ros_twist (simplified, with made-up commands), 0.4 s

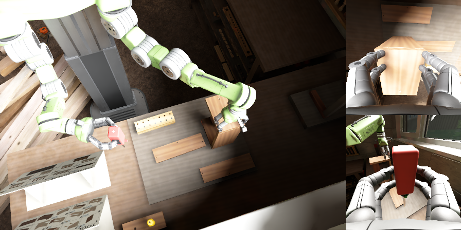R 524 56 1230, 45 88 -17, 89 -46 0, 35, tips 18 -23 145, 18 28 146, -18 28 146, -18 -23 144. L 575 519 1124, 1 0 -100, 2 -100 0, 79, tips 18 47 147, 18 -47 147, -18 -49 148, -18 46 148. Base. Camera 901 188 2208, -37 10 -92, 30 95 -2

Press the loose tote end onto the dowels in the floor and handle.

right_twist: {linear: {x: -0.002, y: 0.006, z: 0.000}, angular: {x: 0.00, y: 0.00, z: 0.00}}
right_gripper: {position: 0.020}
right_thumb: {thumb_x: 0.000, thumb_y: 0.000, thumb_z: 0.000}
right_index: {index_x: 0.000, index_y: 0.000, index_z: 0.000}
right_middle: {middle_x: 0.000, middle_y: 0.000, middle_z: 0.000}
right_ring: {ring_x: 0.000, ring_y: 0.000, ring_z: 0.000}
left_twist: {linear: {x: -0.100, y: 0.004, z: 0.025}, angular: {x: 0.01, y: 0.01, z: 0.02}}
left_gripper: {position: 0.079}
left_thumb: {thumb_x: 0.000, thumb_y: 0.000, thumb_z: 0.000}
left_index: {index_x: 0.000, index_y: 0.000, index_z: 0.000}
left_middle: {middle_x: 0.000, middle_y: 0.006, middle_z: -0.003}
left_ring: {ring_x: 0.000, ring_y: 0.003, ring_z: -0.004}
cmd_vel: {linear: {x: 0.000, y: 0.000}, angular: {z: 0.002}}
